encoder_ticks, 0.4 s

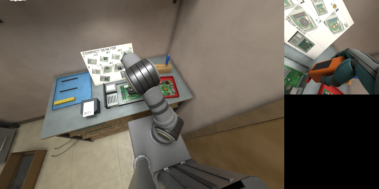R joints -42 29 -34 102 -24 29 50, 547 43 184, -7 -17 -98, 94 -33 -1, 36, tips 13 13 104, 18 62 105, 3 62 105. Torso joints 589. Base. Camera 3 141 745, 49 -14 -86, -28 -96 0
1571,2379,1661,3209,1773,2381,2614,36,13,13,104,18,62,105,3,62,105,589,0,0,2048

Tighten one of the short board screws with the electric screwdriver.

1574,2386,1663,3209,1774,2376,2615,21,17,41,96,17,45,101,3,53,103,589,0,0,2048
